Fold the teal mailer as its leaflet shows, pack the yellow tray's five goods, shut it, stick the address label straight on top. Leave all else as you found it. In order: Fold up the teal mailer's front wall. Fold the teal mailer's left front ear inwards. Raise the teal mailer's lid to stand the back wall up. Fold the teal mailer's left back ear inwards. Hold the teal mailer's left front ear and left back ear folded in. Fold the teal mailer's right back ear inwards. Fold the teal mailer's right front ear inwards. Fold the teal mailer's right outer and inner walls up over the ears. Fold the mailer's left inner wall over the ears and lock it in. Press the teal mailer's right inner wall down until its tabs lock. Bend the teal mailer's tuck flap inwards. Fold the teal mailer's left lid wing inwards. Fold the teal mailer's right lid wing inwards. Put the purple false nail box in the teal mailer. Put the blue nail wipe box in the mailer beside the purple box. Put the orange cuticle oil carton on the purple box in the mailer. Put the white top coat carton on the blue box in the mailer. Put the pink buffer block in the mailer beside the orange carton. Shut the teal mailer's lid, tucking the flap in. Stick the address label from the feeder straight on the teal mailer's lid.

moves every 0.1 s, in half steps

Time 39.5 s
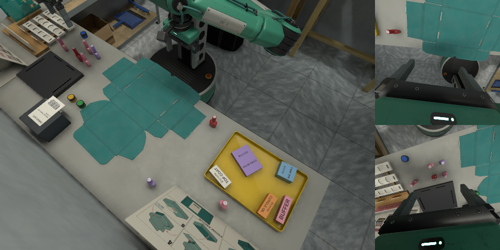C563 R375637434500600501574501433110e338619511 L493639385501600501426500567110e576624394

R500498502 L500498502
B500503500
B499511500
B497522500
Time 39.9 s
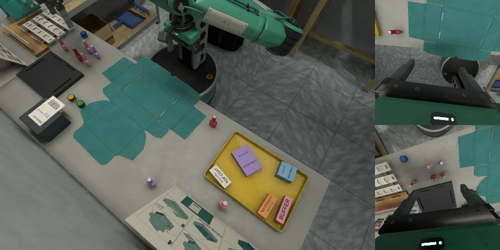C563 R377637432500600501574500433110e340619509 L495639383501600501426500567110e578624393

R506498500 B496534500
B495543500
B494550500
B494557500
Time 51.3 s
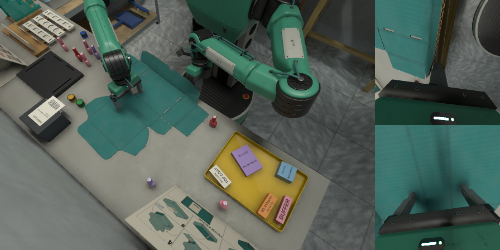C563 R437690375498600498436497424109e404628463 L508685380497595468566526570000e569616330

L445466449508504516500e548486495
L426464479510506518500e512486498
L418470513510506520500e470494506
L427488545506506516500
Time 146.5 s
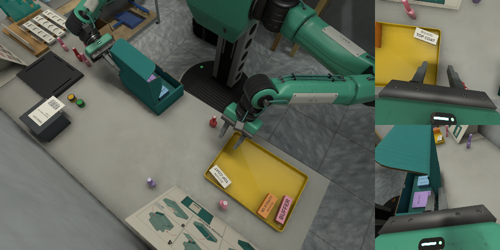C563 R434659389565553446435501424006e395653510 L534667312475593473426499567050e639625346

L588500367498496500497
L588500369
L584500373498498500497
L574500387
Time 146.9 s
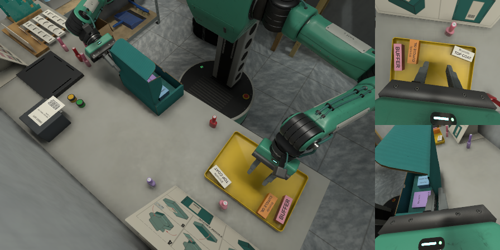C563 R434659389565553446435501424006e395653510 L554667283475593472424499565044e645625350

L557500413500498500497
L537500443
L518498470
L504496490
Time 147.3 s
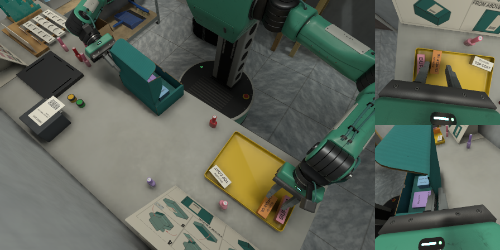C563 R434659389565553446435501424006e395653510 L564668269475593472424499565041e644626349

hold
hold
hold
hold
hold
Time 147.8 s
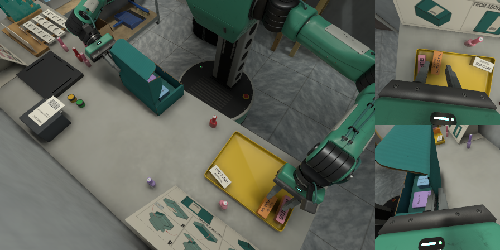C563 R434659389565553446435501424006e395653510 L564668268475593472424499565041e643626349

L498496504
L496496506
hold
hold
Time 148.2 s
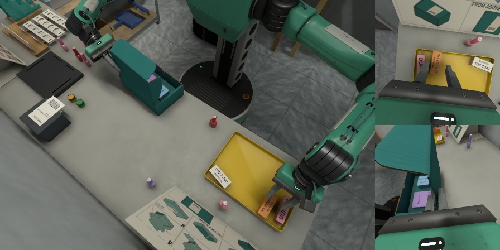C563 R434659389565553446435501424006e395653510 L563667269475593472424499565041e643626349

L500502502
L500524500
L500548498498498500500
L500558498
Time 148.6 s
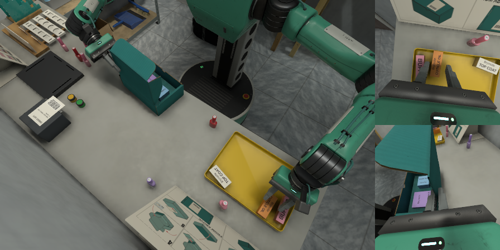C563 R434659389565553446435501424006e395653510 L563675268476593471423500564041e643627349

L500558500500498500500
L498552500
L498542502500500500484
L500522502
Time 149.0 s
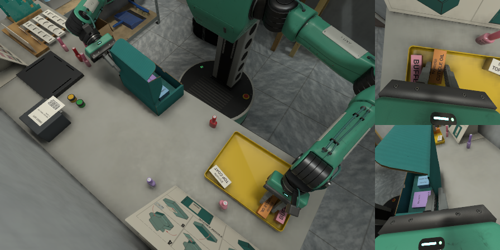C563 R434659389565553446435501424006e395653510 L563686268476593471423500564030e643628349

L500504502
hold
L500496502
L500468502500500500494
L500434504e500486498
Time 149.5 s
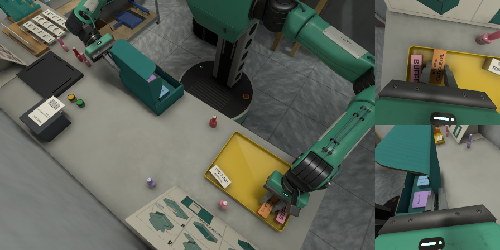C563 R434659389565553446435501424006e395653510 L563683268476593471423500564029e643628349

L494410514e498484496
L486410526e496488496
L467436551e500492498
L449462581e500494500
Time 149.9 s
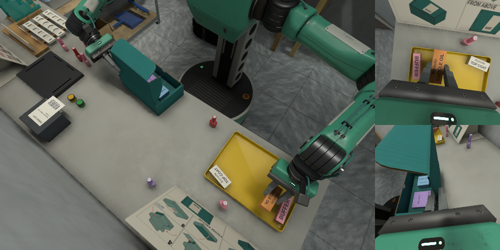C563 R434659389565553446435501424006e395653510 L559666274476593471423500564029e644625349

L432482605500502500500e498498498
L424492615500504500500e490500492
L422496621e480500486
L422496623e470500480
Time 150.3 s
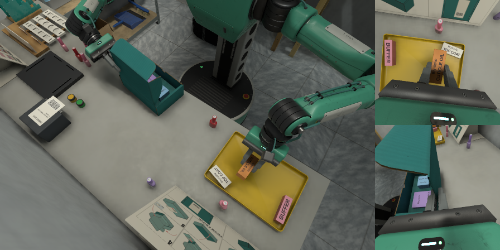C563 R434659389565553446435501424006e395653510 L543664298476593471424500565029e642625348

L422496621502504500500e458500471
L420498621e447502465
L420498623e433500459
L422496621500502500500e419498459
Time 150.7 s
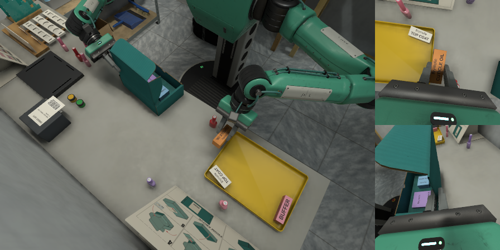C563 R434659389565553446435501424006e395653509 L526664324475593472425500566029e631625341

L422496621500504500500e405496456
L422496619e387492458
L420496621502504500500
L420496621
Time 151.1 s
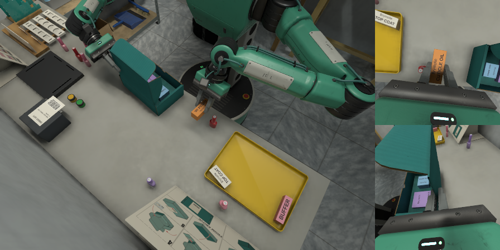C563 R434659389565553446435501424006e395653509 L508663351475593472426500568029e607623332

L422496619
L420496617500502500500
L416498601e350490502
L413502585500502502500e360492516
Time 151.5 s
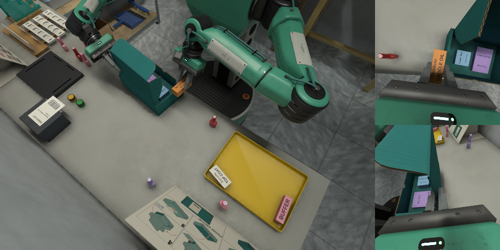C563 R434659389565553446435501424006e395653509 L490663375475593472427501568029e573621330

L411506573e372498524
L411508565e381504532
L409506561e389500538
L409506559
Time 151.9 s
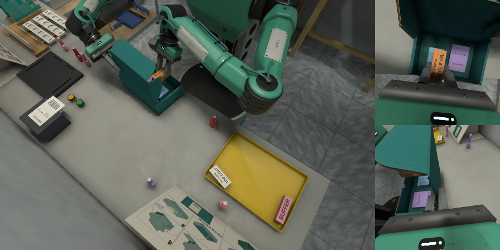C563 R434659389565553446435501424006e395653509 L470664390475593472427500568029e545621337

L411506557
L417504553
L437504541
L462502525
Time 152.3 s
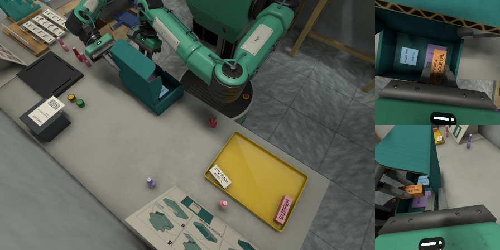C563 R433659389565553445435501424006e395653509 L452666402475593472427501569029e526621347

L484500510
hold
L502498498
hold
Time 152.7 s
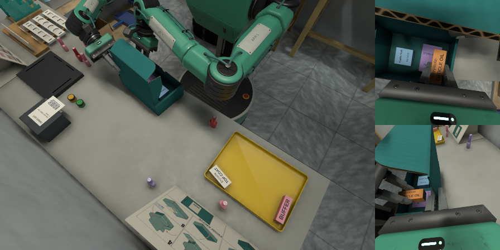C563 R434659389565553446435501424006e395653510 L449666403474593473427500569029e524622348

hold
hold
L504498498
L506500496
hold
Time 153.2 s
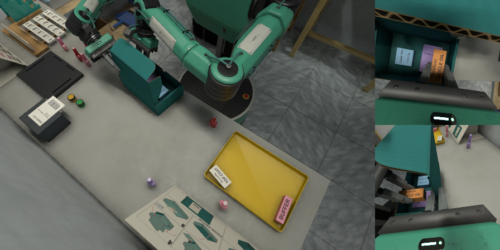C563 R434659389565553446435501424006e395653510 L450666402474593473427500569029e525622348

hold
L502502500
L498522496
L492544492e500522498
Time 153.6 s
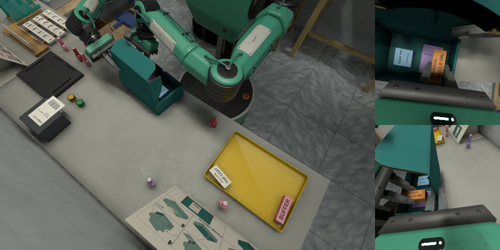C563 R434659389565553445435501424006e395653510 L449670402474593473427500569029e525623348

L492550490e502522498
L494548492
L498540496
L500532498500500500515
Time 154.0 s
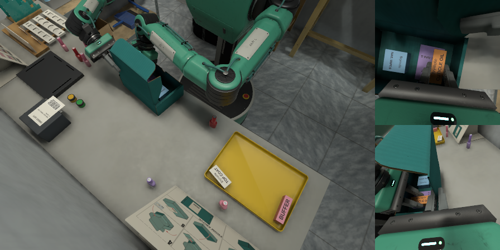C563 R433659389565553446435501424006e394654509 L448680400474593473427500569029e525628348

L502518500502500500509
hold
L504498500500500500500
L502492500
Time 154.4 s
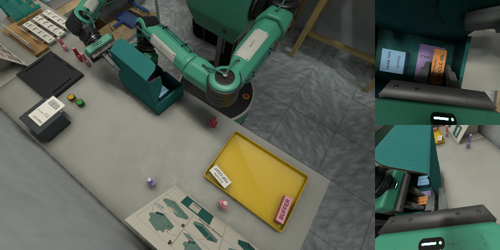C563 R433659389565553446435501424006e394654509 L448682400474593473427500569038e525630347

L502464500
L506434502
L520428504
L538440499e522466484
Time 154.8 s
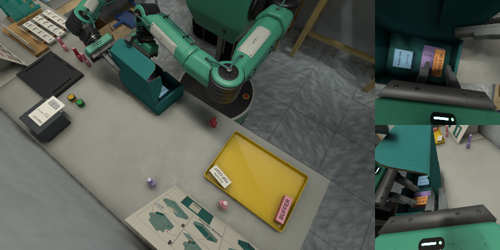C563 R433659389565553446435501424006e394654509 L450669401474593473427500569038e526624347

L566466475e553476467
L593484447
L611494430
L619496424
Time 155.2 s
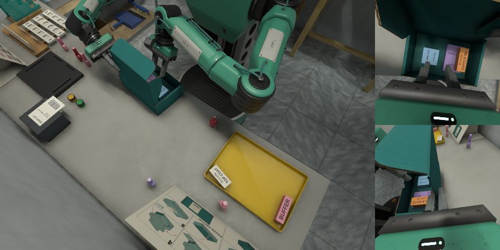C563 R433659389565553446435501424006e395653510 L471666389474593473427500569038e544622337

L623496422500498500500e647504454
L621494418500490500500e657500464
L620494404500462498500e648498478
L614494390500436498500
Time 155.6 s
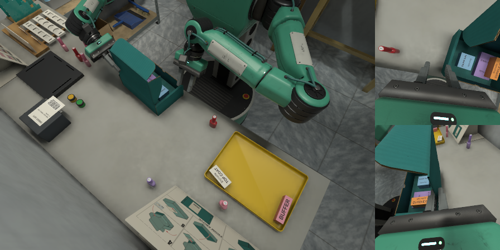C563 R433659389565553445435501424006e395653510 L497664369479593469415499553038e577622329

L594496371500422498500
L576504355500418498500
L558510347500422500500e570506509
L549512341500426500500e552506507
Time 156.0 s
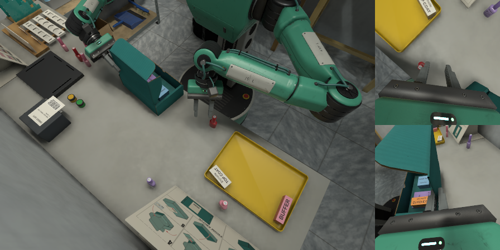C563 R433659389565553446435501424006e395653510 L513666337501593463400500497038e599623330

L545514341500428500500e530508504
L544514345498430498500e512508500
L540512363498438498500e498506498
L532510382498446500503e492504498
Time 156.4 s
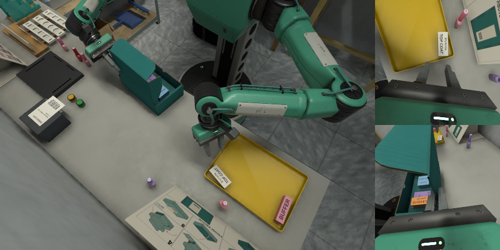C563 R433659389565553446435501424006e395653510 L521669305519593469413501450038e604625331

L523506414498460500500e486502496
L515504448498476500500
L506500476498488500500
hold
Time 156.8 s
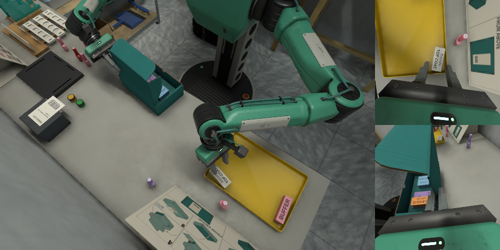C563 R433659389565553446435501424006e395653510 L524670295524593472423501436041e602625331

L500498500498500500500
hold
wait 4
L500498504
hold
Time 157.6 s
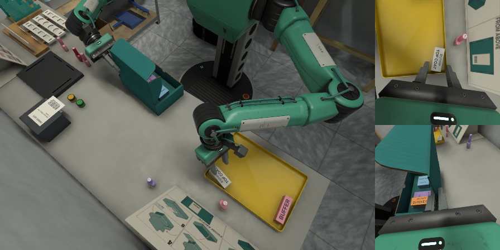C563 R433659389565553446435501424006e395653510 L524670295524593471423500437041e602625331

hold
hold
L508520490500500500460
L514542478500502500500
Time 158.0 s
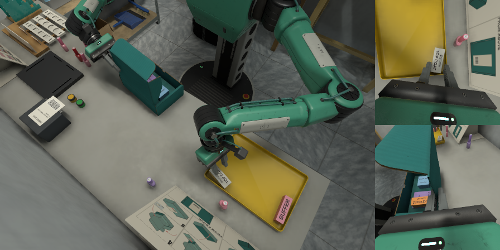C563 R434659389565553446435501424006e395653510 L525673294524593471423500437020e602626331

L518552476
L516548480
L510538488
L504528498
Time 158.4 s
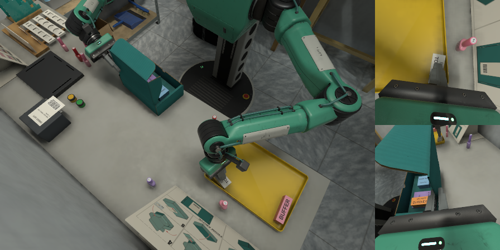C563 R434659389565553446435501424006e395653510 L528683290524593471422501437000e604630331

L512516510
L520500518500500500540
L516480516500500500540e512488502
L504458510500500500540
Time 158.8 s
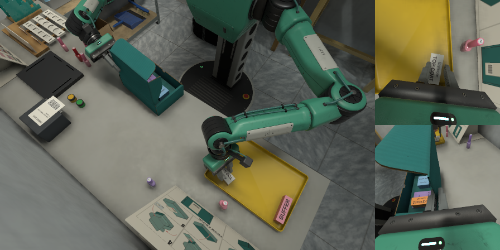C563 R434659389565553446435501424006e395653510 L530681293524593471422500437043e608629332

R502500502 L494448510
L492456512
L496474508
L500490504
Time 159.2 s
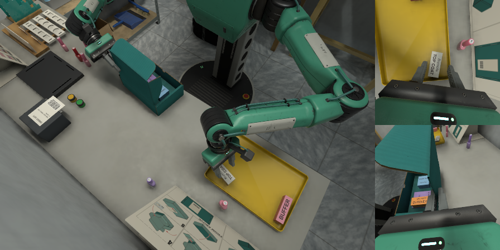C563 R434659389565553446435501424006e395653510 L529674294524593471422500437051e607627332

hold
hold
L504530504500500500508
L506562506
L504570506
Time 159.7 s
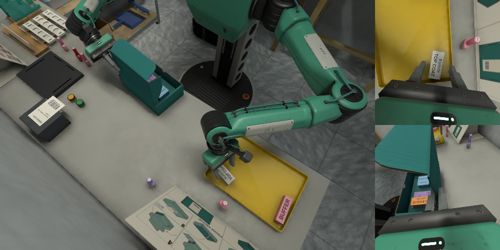C563 R434659389565553446435501424006e395653510 L530681295524593471422500437059e607629332

L502556504500502502470e496516500
L500532502
L500508502500500500500
L500498502
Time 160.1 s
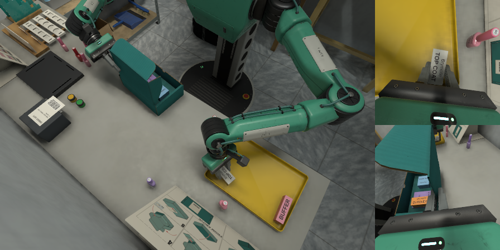C563 R434659389565553446435501424006e395653510 L530689295523593471422500438033e608631332

L500494502
L502466502500500500494
L502432502
L498412512500504500500
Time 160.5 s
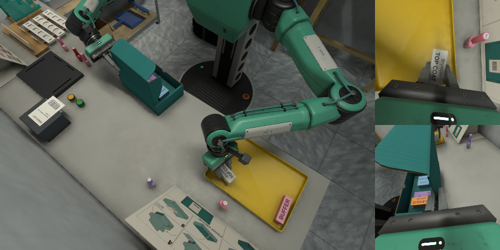C563 R434659389565553446435501424006e395653510 L530681295523593471422500438033e608629332

L492410528498512500500
L479434560498526500500e500474498
L469462590500538500500e496482500
L458480619500552498500e488494496
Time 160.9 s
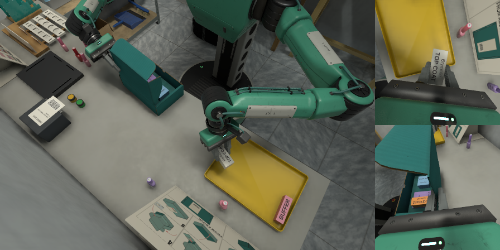C563 R434659389565553446435501424006e395653510 L525667307517593466412499453033e609624332

L450488641500562498500e476496496
L446490649502564500500e466496491
L444492653502568500500e452498489
L442492653502568500500e432492489
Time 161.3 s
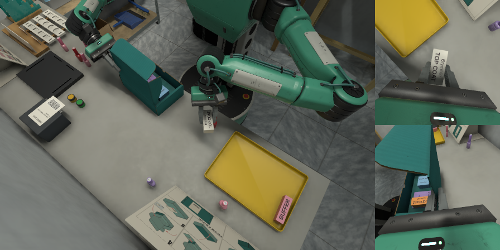C563 R434659389565553446435501424006e395653510 L514665339499593462400500501033e602623331

L440496649500570500500
L428500635500574500500
L414504621502576498500
L402508600502562500500e390502502
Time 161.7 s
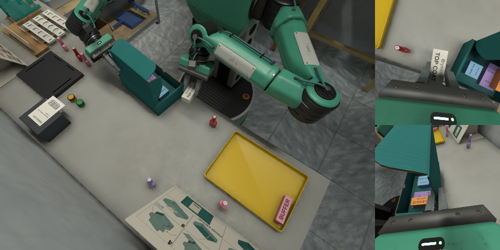C563 R434659389565553445435501424006e395653510 L498664368480593468415501553033e581623329

L399512580502542500500e386502510
L401514560500522500500e386510518
L407514547500508502500e398508522
L431510533
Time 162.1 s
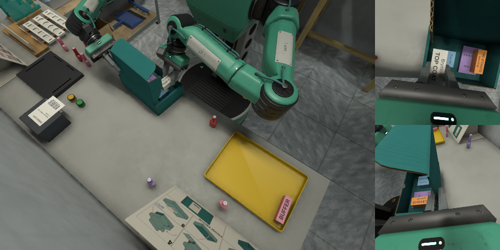C563 R434659389565553446435501424006e395653510 L476668382475593473428501569033e556623333

L458506519
L480502510
hold
hold
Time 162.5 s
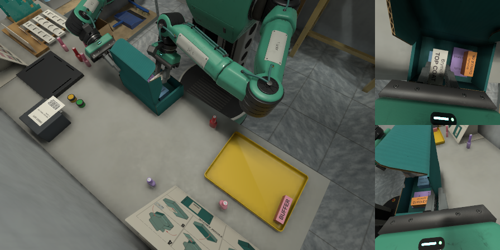C563 R434659389565553446435501424006e395653510 L470669385474593473428500569033e550624335

L502500500
hold
hold
L502498500
hold
L502498500
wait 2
L494530492
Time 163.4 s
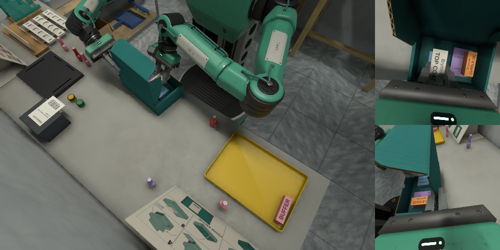C563 R434659389565553445435501424006e395653510 L470669385474593473428500569033e550624335

L488558484
L490558488
L498544496500500500515
L500524500500500500509
